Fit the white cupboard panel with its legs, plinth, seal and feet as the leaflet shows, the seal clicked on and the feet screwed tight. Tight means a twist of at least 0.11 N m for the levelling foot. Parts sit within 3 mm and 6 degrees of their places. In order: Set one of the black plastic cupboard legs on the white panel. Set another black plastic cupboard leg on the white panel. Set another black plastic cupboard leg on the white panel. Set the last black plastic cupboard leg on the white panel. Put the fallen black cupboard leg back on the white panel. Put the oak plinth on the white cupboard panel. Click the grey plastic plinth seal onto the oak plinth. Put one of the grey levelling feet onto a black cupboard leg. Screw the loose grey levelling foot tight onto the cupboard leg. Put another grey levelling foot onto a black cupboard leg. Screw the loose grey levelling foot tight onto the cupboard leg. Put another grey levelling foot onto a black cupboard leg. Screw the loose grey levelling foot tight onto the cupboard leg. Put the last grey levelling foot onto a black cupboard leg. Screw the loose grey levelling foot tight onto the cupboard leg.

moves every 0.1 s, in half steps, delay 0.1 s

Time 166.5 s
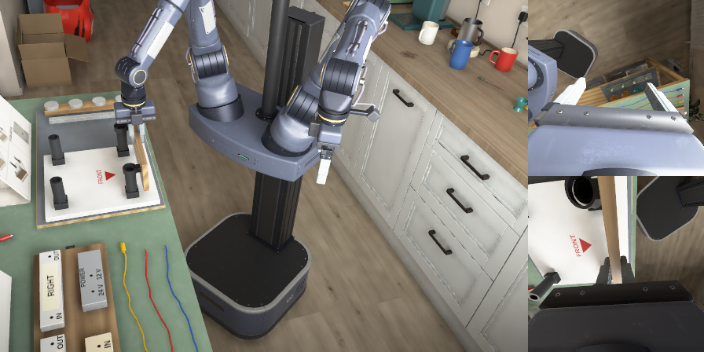C539 R422725559500600500594500533016e459610600 L548675479500600500487500401110e573608553

R497500499
R500498500
R503498501
hold
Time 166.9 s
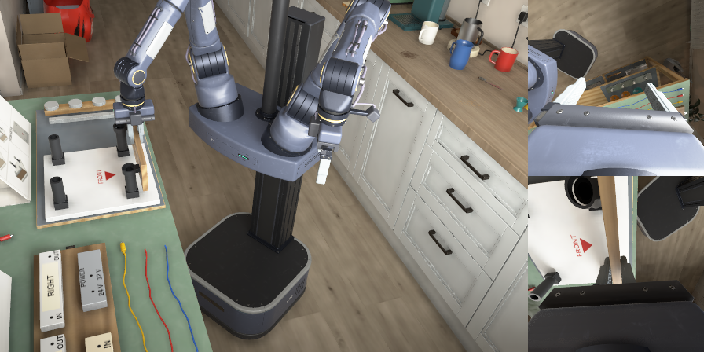C539 R422725559500600500594500533016e459610599 L548675479500600500487500401110e573608553

R503500501
hold
hold
R501490502495500497500
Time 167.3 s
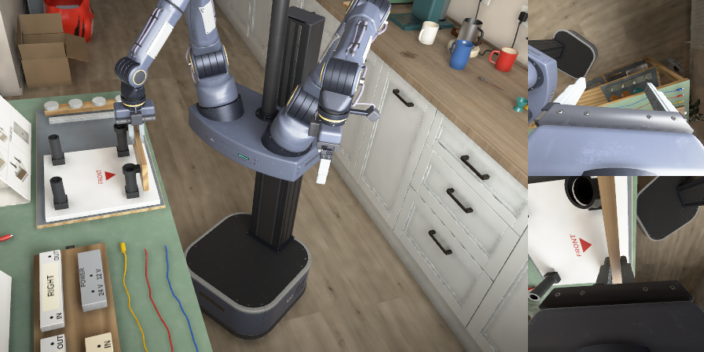C539 R422725559500600500594500533016e459610599 L548675479500600500487500401110e573608553

R501484502492500496500
R501488502
R501500502
R501506502
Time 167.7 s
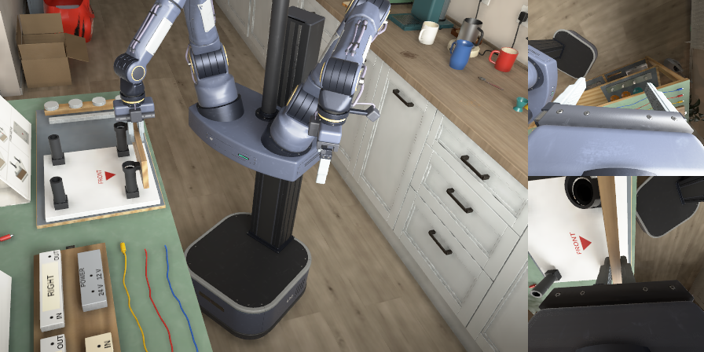C539 R422723559502600497594499533016e458609602 L548675479500600500487500401110e573608553

R501508502
hold
hold
hold
